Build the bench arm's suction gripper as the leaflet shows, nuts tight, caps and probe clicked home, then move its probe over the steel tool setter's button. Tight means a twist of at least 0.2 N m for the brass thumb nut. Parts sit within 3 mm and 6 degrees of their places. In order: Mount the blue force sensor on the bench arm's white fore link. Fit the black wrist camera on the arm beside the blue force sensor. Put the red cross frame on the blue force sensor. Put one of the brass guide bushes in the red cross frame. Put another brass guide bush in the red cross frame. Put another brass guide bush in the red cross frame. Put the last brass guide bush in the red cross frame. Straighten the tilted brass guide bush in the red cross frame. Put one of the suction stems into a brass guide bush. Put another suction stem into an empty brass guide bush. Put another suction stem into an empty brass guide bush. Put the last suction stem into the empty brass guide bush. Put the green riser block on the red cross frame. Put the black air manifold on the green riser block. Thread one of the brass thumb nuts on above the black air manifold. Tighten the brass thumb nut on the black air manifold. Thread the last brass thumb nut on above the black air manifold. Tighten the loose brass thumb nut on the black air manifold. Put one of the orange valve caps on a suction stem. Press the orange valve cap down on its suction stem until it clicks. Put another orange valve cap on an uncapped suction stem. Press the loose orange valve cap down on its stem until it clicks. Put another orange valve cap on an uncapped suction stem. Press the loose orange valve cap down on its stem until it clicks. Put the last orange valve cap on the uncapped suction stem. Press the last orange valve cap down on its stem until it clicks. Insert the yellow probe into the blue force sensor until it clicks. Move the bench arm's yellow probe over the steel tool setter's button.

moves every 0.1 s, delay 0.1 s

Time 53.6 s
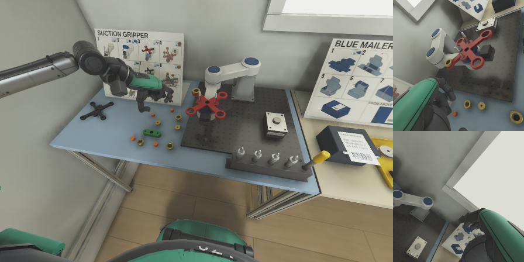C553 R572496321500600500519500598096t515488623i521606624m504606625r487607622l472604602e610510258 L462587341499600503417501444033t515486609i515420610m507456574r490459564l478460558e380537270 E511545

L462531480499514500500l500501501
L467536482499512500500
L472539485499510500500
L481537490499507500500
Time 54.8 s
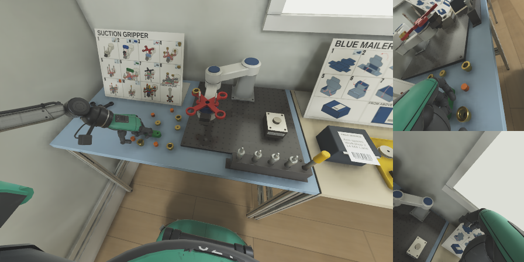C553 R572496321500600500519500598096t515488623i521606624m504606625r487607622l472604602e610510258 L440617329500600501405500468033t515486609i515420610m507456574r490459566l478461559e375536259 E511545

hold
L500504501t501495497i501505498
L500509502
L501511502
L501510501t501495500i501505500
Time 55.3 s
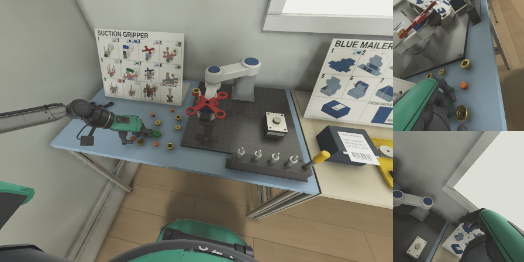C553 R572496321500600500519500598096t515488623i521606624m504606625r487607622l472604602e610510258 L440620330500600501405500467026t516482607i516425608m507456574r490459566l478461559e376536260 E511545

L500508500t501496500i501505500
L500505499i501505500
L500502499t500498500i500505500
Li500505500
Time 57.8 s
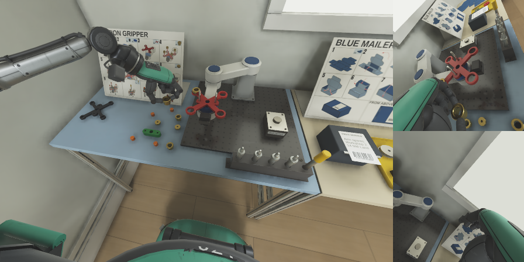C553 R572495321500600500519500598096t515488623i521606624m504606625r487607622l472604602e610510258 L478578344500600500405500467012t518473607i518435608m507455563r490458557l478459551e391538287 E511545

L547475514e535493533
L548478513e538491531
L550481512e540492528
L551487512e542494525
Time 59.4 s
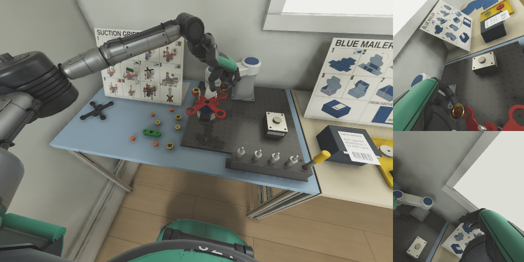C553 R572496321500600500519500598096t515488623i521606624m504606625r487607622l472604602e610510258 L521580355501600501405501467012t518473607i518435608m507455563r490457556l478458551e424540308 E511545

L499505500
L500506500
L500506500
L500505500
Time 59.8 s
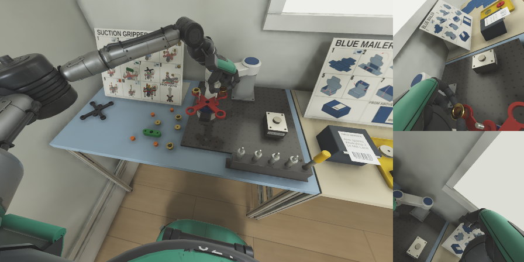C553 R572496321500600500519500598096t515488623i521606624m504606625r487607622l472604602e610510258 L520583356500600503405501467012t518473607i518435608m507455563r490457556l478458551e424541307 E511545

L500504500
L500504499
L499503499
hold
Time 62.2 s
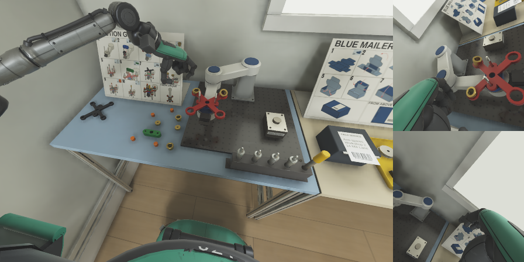C553 R572496321500600500519500598096t515488623i521606624m504606625r487607622l472604602e610510258 L481578360500600501412501453032t515486608i516420609m506456574r490460566l478461559e397539293 E511545

L489552501500499500500
L493551500e499513497
L495548501500499500500
L498543500
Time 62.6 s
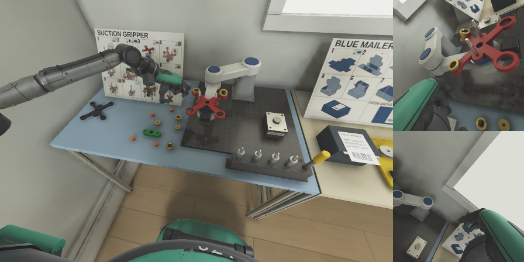C553 R572496321500600500519500598096t515488623i521606624m504606625r487607622l472604602e610510258 L476600361500600501412501452032t515486608i516420609m506456574r490460566l478461560e396545291 E511545

L499537500
L500529500
L500522499
L500512499
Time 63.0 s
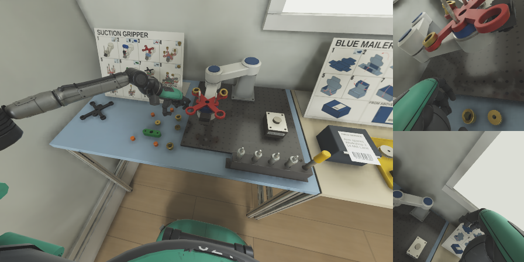C553 R572496321500600500519500598096t515488623i521606624m504606625r487607622l472604602e610510258 L476615361501600500413501451032t515486608i516420609m506456574r490460566l478461560e398550291 E511545

hold
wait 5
L500499500
hold
hold
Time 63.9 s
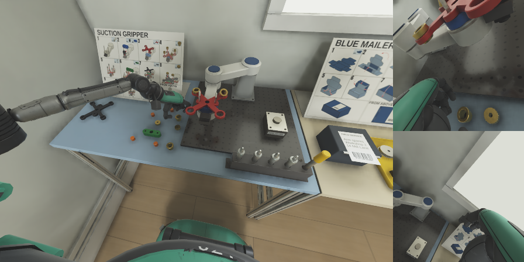C553 R572496321500600500519500598096t515488623i521606624m504606625r487607622l472604602e610510258 L476616361500600501413501451032t515486608i516420609m506456574r490460566l478461560e398550291 E511545

hold
L500504500t501495498i501505498
L500509500
L499512500
L500511500t500495500i500505500
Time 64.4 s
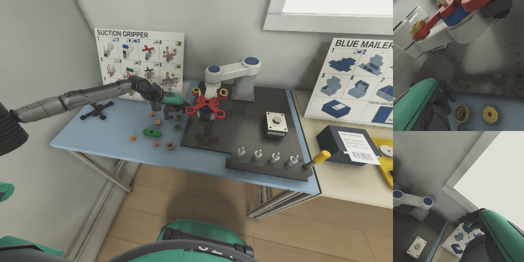C553 R572496321500600500519500598096t515488623i521606624m504606625r487607622l472604602e610510258 L476620361500600501413501451025t516481606i516425607m506456574r490460566l478461560e399552291 E511545

L500508499t500496500i500505500
L500505500i500505500
Li501505500
Lt501499500i501505500
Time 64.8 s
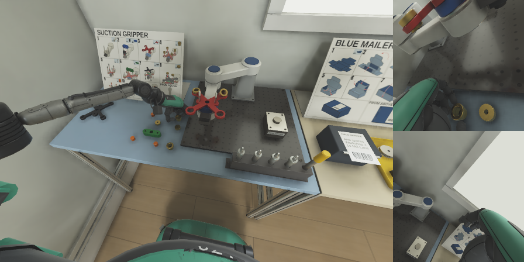C553 R572496321500600500519500598096t515488623i521606624m504606625r487607622l472604602e610510258 L476622361500600501413501451019t516477607i517430608m506456574r490460566l478461560e399553291 E511545

Lt501497500i501505500
Lt500496500i500505500
Lt500496500i500505500
Lt500500499i500501499
Lt500498498i500503498m500500499r500500498l501500499
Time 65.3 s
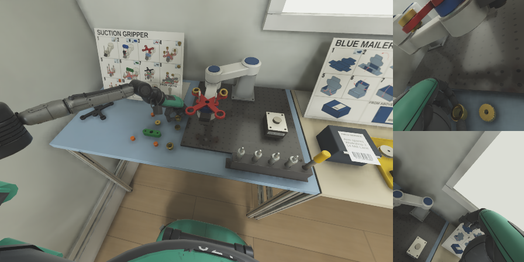C553 R572496321500600500519500598096t515488623i521606624m504606625r487607622l472604602e610510258 L476622361500600501413501451014t517475607i517435608m506456574r490460566l478461560e399553291 E511545

Lt500495498i501505497m500500497r500500497l501500497
L500498500
L500490499t500494499i501507498m500500497r500500497l501500497
L500480499t501495498m500500497r500500497l501500498e496489500
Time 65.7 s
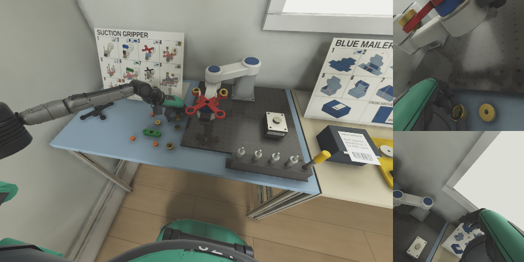C553 R572496321500600500519500598096t515488623i521606624m504606625r487607622l472604602e610510258 L476622361500600501413501451012t517473606i518435607m506456572r490460564l479461557e399553291 E511545

L500468500m500500497l500500498
L501459499m500500497r500500497l500500498
L501452498
L501449498m500500497r500499497l500499498
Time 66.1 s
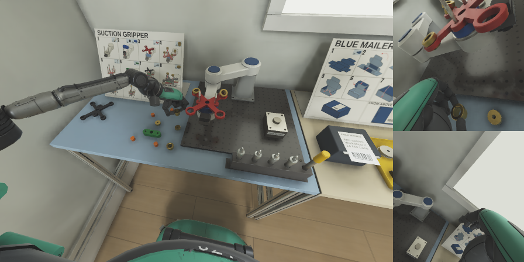C553 R572496321500600500519500598096t515488623i521606624m504606625r487607622l472604602e610510258 L476610361501600501413501451012t518473606i517435608m506456568r490460561l479461555e397548291 E511545

L503448496
L504448494t499496498i501508496m500500497r500499498l500499498
L506448492e499483502
L508451488m500499498r499499498l500499499e499482502
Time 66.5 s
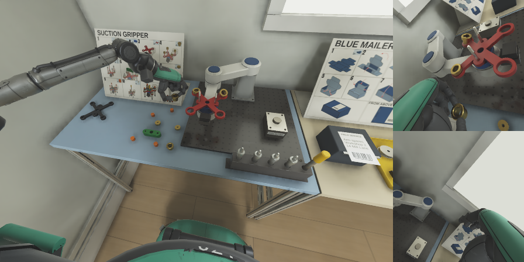C553 R572496321500600500519500598096t515488623i521606624m504606625r487607622l472604602e610510258 L477586359501600501413501451012t518472606i517435608m506456565r490459558l479460552e395540290 E511545

L513458480
L518469472
L522487467r500498499
L523505464
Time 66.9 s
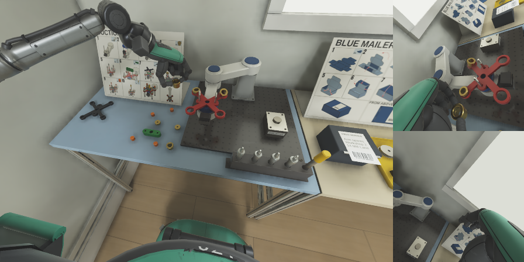C553 R572495321500600500519500598096t515488623i521606624m504606625r487607622l472604602e610510258 L483570349501600501413501451012t518472606i517435608m506455563r490458556l478459551e394535290 E511545

L521515468
L517518474
L511518484
L505516492
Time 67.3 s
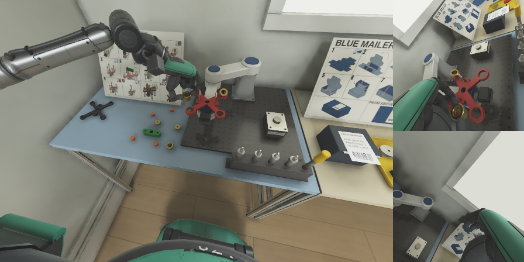C553 R572496321500600500519500598096t515488623i521606624m504606625r487607622l472604602e610510258 L491576337500600501413501451012t518472606i517435608m506455563r490457556l478459551e394537290 E511545

L502510497
L500504499
hold
hold
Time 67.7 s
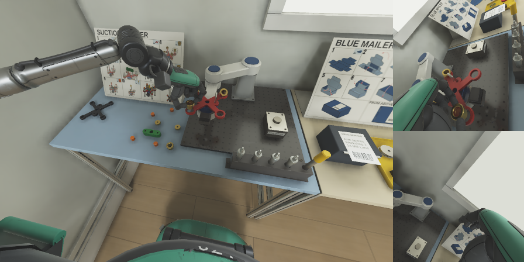C553 R572496321500600500519500598096t515488623i521606624m504606625r487607622l472604602e610510258 L492580336501600501413501451012t518472606i517435608m506455563r490457556l478459551e394538290 E511545

L500502500502500500500
L500504500503500500500
L500506500
L500506500
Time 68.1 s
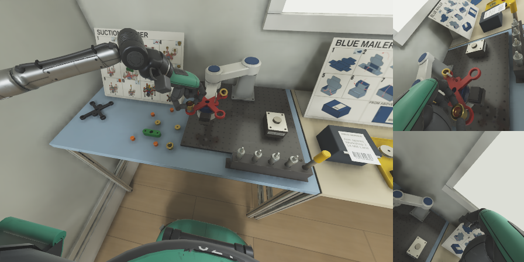C553 R572496321500600500519500598096t515488623i521606624m504606625r487607622l472604602e610510258 L492581336501600503413502451012t518472606i517435608m506455563r490457556l478459551e394539289 E511545

L499506500
L500505500
L500504500
L500504500
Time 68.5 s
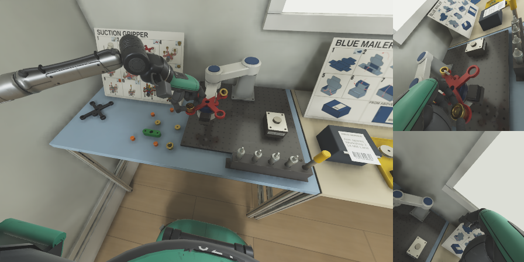C553 R572496321500600500519500598096t515488623i521606624m504606625r487607622l472604602e610510258 L492583336500600503413502451012t518472606i517435608m506455563r490457556l478459551e394540289 E511545

hold
hold
hold
L500500499t499498499i501504498
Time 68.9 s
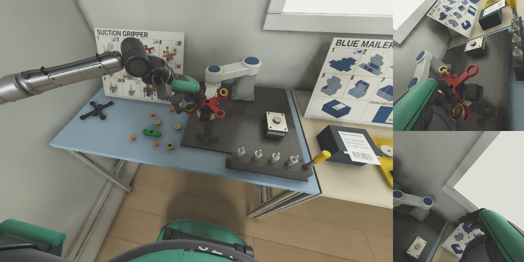C553 R572496321500600500519500598096t515488623i521606624m504606625r487607622l472604602e610510258 L492584337501600503413502451012t518472606i517435608m506455563r490457556l478459551e394540289 E511545

Lt500500499i500501500
Lt500501500i500499500
L500497500t500502500i500499500
L500490500t500503500i500498499
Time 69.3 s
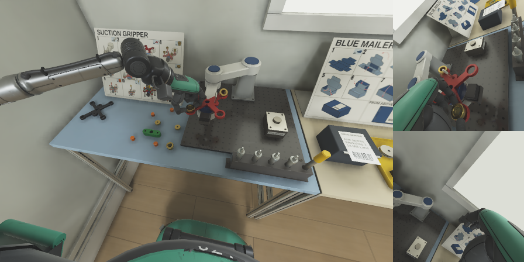C553 R572496321500600500519500598096t515488623i521606624m504606625r487607622l472604602e610510258 L492584336500600503413502451014t518473606i517433609m506455563r490457556l478459551e394540289 E511545

L498480499t500503500i500498499e499490500
L492471495500504500500t499508500i499491499m500501504r500502504l500501502
L483468491500508500500t498511503i498488502m500501507r500501503l501502505
L471481484499514500500t498509502m500502507r500502507
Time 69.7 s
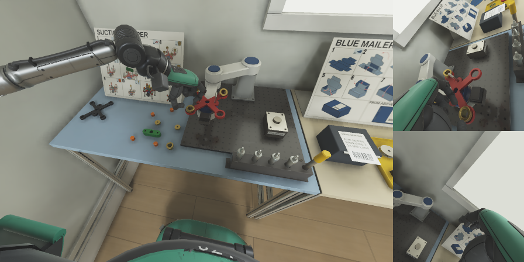C553 R572496321500600500519500598096t515488623i521606624m504606625r487607622l472604602e610510258 L490575335501600504411502455023t517479607i517428608m506456565r490458558l478459552e391536287 E511545

L462500479498518501500m500500506r500500504l500501503
L464523479498517501500t500501500m500500504r500500504l500500502
L472538484498513500500m500499503r500500502l500500502
L481548489498509500500r500500502
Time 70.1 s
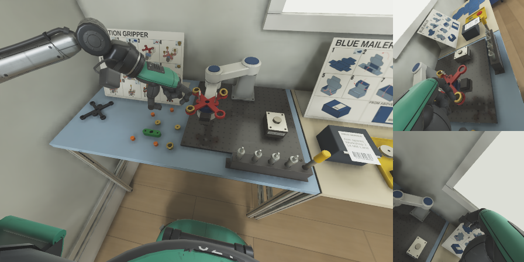C553 R572495321500600500519500598096t515488623i521606624m504606625r487607622l472604602e610510259 L476578327500600502403501476033t516486609i515420610m506457573r490459563l478461557e382536275 E511545

L488552493499506501500l500500502
L492552496r500500502
L495550497500502500500r500501501
L497543498r500501501l501500501
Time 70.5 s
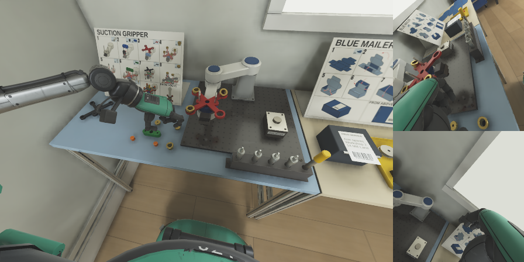C553 R572496321500600500519500598096t515488623i521606624m504606625r487607622l472604602e610510258 L471600325500600501401500483033t516486609i515420610m506456574r490459565l478461559e381540273 E511545

L499537499e503506504
L499529500
L500521500
L500512499
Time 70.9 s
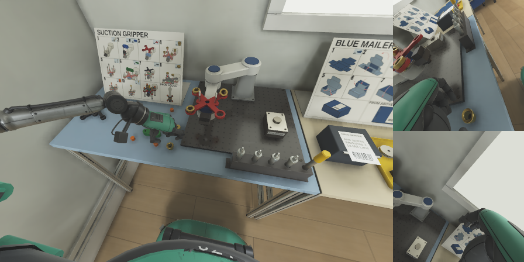C553 R572496321500600500519500598096t515488623i521606624m504606625r487607622l472604602e610510258 L471615324500600501401500484033t516486609i515420610m506456574r490460566l479461560e383543274 E511545

hold
L500500500
hold
L500500500t500497498i500503498
L500504500t501495498i501505498
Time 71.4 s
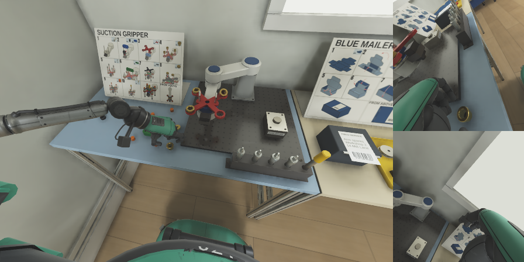C553 R572496321500600500519500598096t515488623i521606624m504606625r487607622l472604602e610510258 L471617324500600501401500484033t516486609i515420610m506456574r490460566l479461560e383544275 E511545

L500508501
L501511501t501495499i501504499
L501510500t500495500i500505500
L500508500i500505500
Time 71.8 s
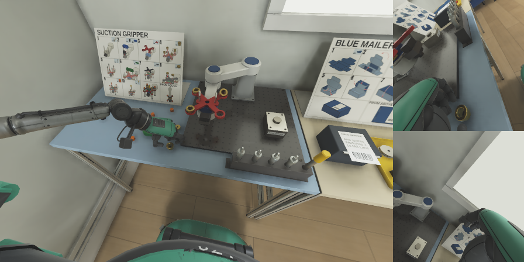C553 R572496321500600500519500598096t515488623i521606624m504606625r487607622l472604602e610510258 L471620325500600501401500484024t517480606i517426607m506456574r490460566l479461560e384545275 E511545

L499505500i500505500
L500502500i500505500
Lt500499500i500505500
Lt501497500i501505500
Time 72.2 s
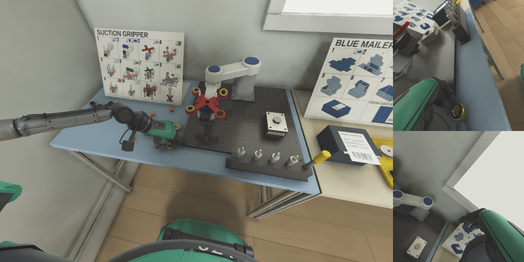C553 R572496321500600500519500598096t515488623i521606624m504606625r487607622l472604602e610510258 L471622325500600501401500484018t516477607i517432608m506456574r490460566l479461560e384546276 E511545

Lt501496500i501505500
Lt501496500i501505500
Lt500499499i500501499
Lt500497498i500503498m500500498r500500498l500500498
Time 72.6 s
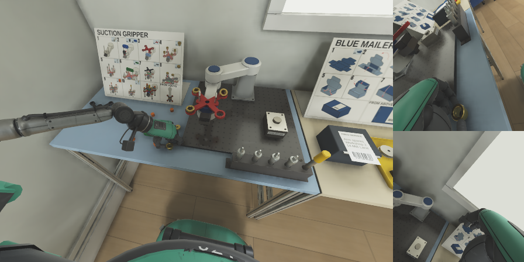C553 R572496321500600500519500598096t515488623i521606624m504606625r487607622l472604602e610510258 L471622325500600501401500484014t517475607i518436608m506456574r490460566l479461560e384546276 E511545

Lt500494497i501506496m500500497r500500497
L500498500t500495498i501506497m500500497l501500497
L500490500t500494498i501508497m500500497r500500497
L500479500m500500497r500500497l501499497
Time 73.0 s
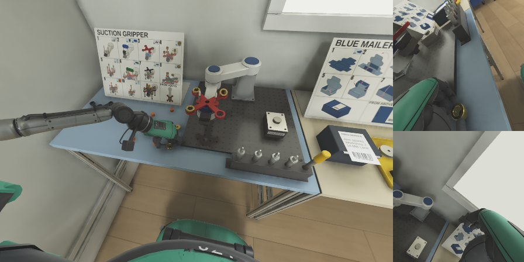C553 R572496321500600500519500598096t515488623i521606624m504606625r487607622l472604602e610510258 L471621325500600501401500484012t517473606i518436607m506456570r490460563l479461557e384545275 E511545

L501467500t500495498m500500497
L503458500500501500500m500500497r500500497l500500498
L506451501500502500500m500500497l500500498
L509449501499504500500m500500497r500499497l500500498
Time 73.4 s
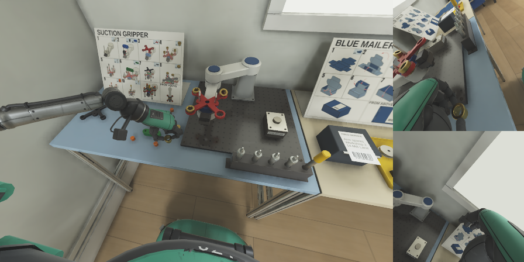C553 R572496321500600500519500598096t515488623i521606624m504606625r487607622l472604602e610510258 L472604325500600501401501485012t517473607i517436608m506456566r490460559l479460554e382541274 E511545

L515449502499506500500
L521452504500507500500m500499498l500499498e512492520
L529457505500509500500m500499498r499499498
L536464506500512501500t500498499i501506498
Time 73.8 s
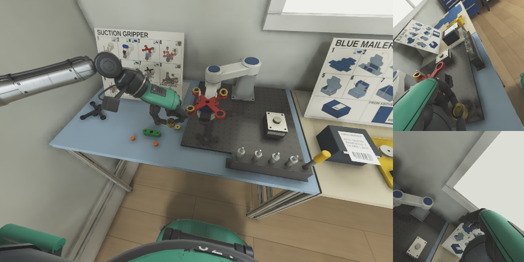C553 R572496321500600500519500598096t515488623i521606624m504606625r487607622l472604602e610510258 L479586326501600501400501493012t517472607i517435608m506455564r490459557l479460552e384539278 E511545

L544475507500515501500t500500499i501504498m501500500r499499500l500499500
L549484508500516500500t500499499m500500502r500499501l500500501
L550491508499516500500t499499499i501505498r500500502
L548494508500516500500t499497499e548500532
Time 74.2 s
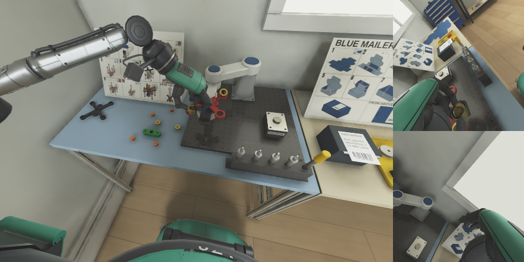C553 R572496321500600500519500598096t515488623i521606624m504606625r487607622l472604602e610510258 L500576329500600500402500518013t518473607i518435608m506455565r490458558l478459552e404539298 E511545

L543498507501514499500t499497498i501506498e544499525
L535502505501512499500t500496498i501507497m500500499r500499499l500499499e536501517
L522509503500507499500t500496498r500499498
L511513501500503500500t500495498i501508497m500500498
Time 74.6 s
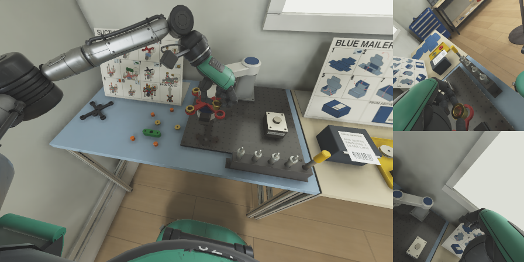C553 R572496321500600500519500598096t515488623i521606624m504606625r487607622l472604602e610510258 L515577332500600500406500535013t517473607i518435608m506455564r490458557l478458552e420540306 E511545

L503510500
Lt500497499i501506498
Lt500499499i501504498m500500501
Lm500501502r500500501l501501501
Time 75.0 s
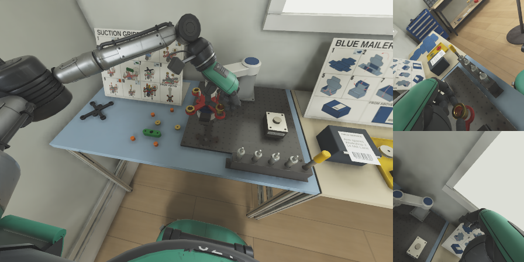C553 R572496321500600500519500598096t515488623i521606624m504606625r487607622l472604602e610510258 L516580332500600500407500535012t517473607i518436608m506455563r490457557l478458551e421541306 E511545

L500500500m500501503r500501502l501501502
L501502501500500499500
L502505501499500499500
L502506501
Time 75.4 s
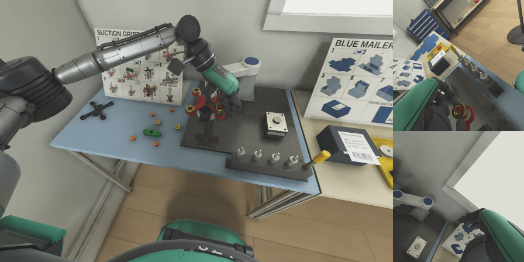C553 R572496321500600500519500598096t515488623i521606624m504606625r487607622l472604602e610510258 L516581332501600500406501535012t517473607i518436608m506456566r490458558l478459553e421541306 E511545

L501506500
L500505500
L499505500
L499504500
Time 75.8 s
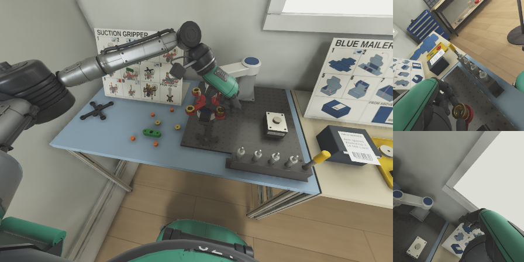C553 R572496321500600500519500598096t515488623i521606624m504606625r487607622l472604602e610510258 L517583332501600500407501535012t517473607i518436608m506456566r490458559l478459553e421543306 E511545

L499504500
hold
hold
hold
